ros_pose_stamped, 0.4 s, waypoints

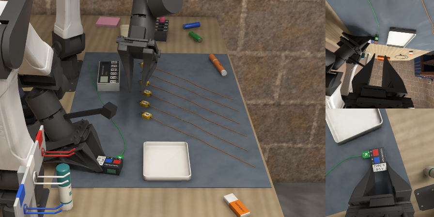R 191 -137 19, 42 -10 -90, -17 -98 3, 34. L 267 -19 135, -13 -64 -76, 98 -17 -3, 25. Camera 285 -967 656, 4 85 -52, 100 -3 3
right_pose: {position: {x: 0.1913, y: -0.1370, z: 0.0189}, orientation: {x: 0.971, y: -0.081, z: 0.220, w: 0.035}}
right_gripper: {position: 0.0344}
left_pose: {position: {x: 0.2667, y: -0.0189, z: 0.1346}, orientation: {x: 0.715, y: 0.607, z: -0.273, w: 0.214}}
left_gripper: {position: 0.0247}

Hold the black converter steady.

right_pose: {position: {x: 0.1913, y: -0.1370, z: 0.0189}, orientation: {x: 0.972, y: -0.083, z: 0.218, w: 0.028}}
right_gripper: {position: 0.0244}
left_pose: {position: {x: 0.2677, y: -0.0155, z: 0.1374}, orientation: {x: 0.715, y: 0.606, z: -0.275, w: 0.214}}
